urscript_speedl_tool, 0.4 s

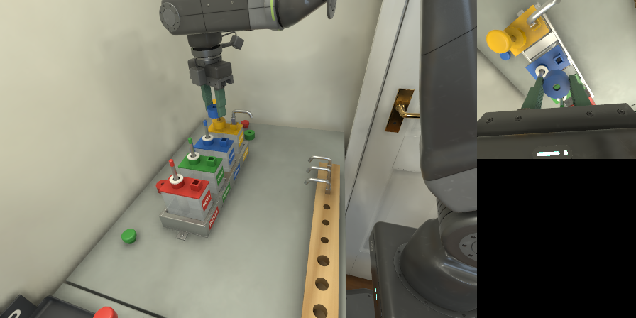R -80 282 588, 1 100 0, 69 -1 -72, 40. Base. Camera 516, -4 61 79, 100 7 0

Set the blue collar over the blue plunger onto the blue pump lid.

speedl(in_tool([-0.027, -0.078, 0.026, 0.01, 0.00, -0.22]), a=5)
rq_move(198)
set_base([0.000, 0.000, 0.000])
